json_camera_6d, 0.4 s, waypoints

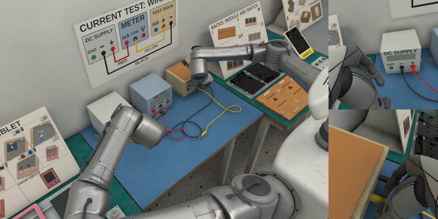R 168 -109 1386, -27 55 79, 78 -36 51, 2, tips 18 39 122, 19 64 122, 7 49 67, -11 47 60. L -90 96 962, 21 41 89, 88 33 -36, 11, tips 17 -32 123, 18 -70 124, 7 -47 80, -11 -43 71. Base. Camera 951, -3 -70 -71
{"right": {"position": [0.168, -0.109, 1.386], "rotation": [-0.565, -0.756, 0.330, 0.780, -0.360, 0.512], "gripper": 0.002, "thumb": [0.018, 0.039, 0.122], "index": [0.019, 0.064, 0.122], "middle": [0.007, 0.049, 0.067], "ring": [-0.011, 0.047, 0.060]}, "left": {"position": [-0.090, 0.096, 0.962], "rotation": [0.437, -0.850, 0.293, 0.875, 0.327, -0.357], "gripper": 0.011, "thumb": [0.017, -0.032, 0.123], "index": [0.018, -0.070, 0.124], "middle": [0.007, -0.047, 0.080], "ring": [-0.011, -0.043, 0.071]}, "base": [0.000, 0.000, 0.000]}

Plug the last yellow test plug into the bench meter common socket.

{"right": {"position": [0.190, -0.116, 1.347], "rotation": [-0.675, -0.690, 0.259, 0.680, -0.447, 0.581], "gripper": 0.012, "thumb": [0.017, 0.032, 0.123], "index": [0.018, 0.071, 0.123], "middle": [0.007, 0.047, 0.079], "ring": [-0.011, 0.044, 0.070]}, "left": {"position": [-0.091, 0.096, 0.962], "rotation": [0.437, -0.850, 0.293, 0.875, 0.327, -0.357], "gripper": 0.010, "thumb": [0.017, -0.031, 0.122], "index": [0.018, -0.070, 0.124], "middle": [0.006, -0.047, 0.080], "ring": [-0.011, -0.043, 0.071]}, "base": [0.000, 0.000, 0.000]}
